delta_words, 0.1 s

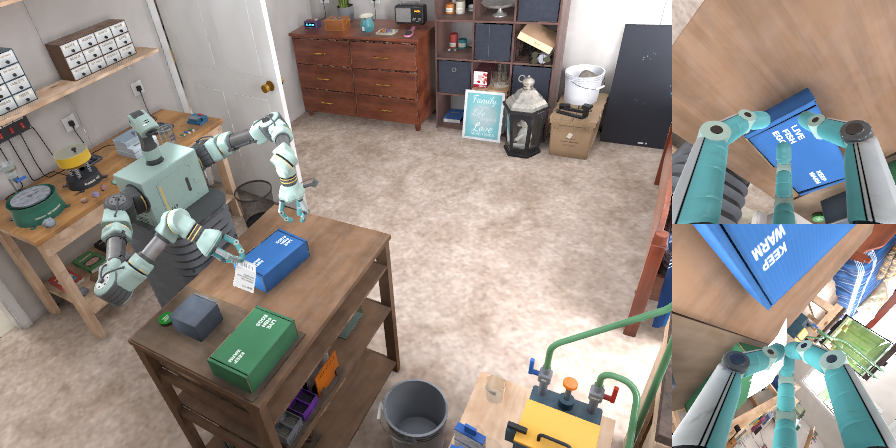R -464 1045 1255, 74 66 -14, 65 -75 -13, 0, tips 0 -7 146, 8 4 146, -3 5 145. L -286 1058 1479, 0 100 0, 76 0 -65, 36, tips 0 26 147, 22 -13 146, -23 -13 147. Base. Camera 2053, -8 60 80, 99 13 0

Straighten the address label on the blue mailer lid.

R right 4 away 35 tipaway 2 ccw 12 tipright 1t500509496i489495494m508493494 L left 7 down 2 near 9 open 1t500500500i500500500m500500499 B500500500
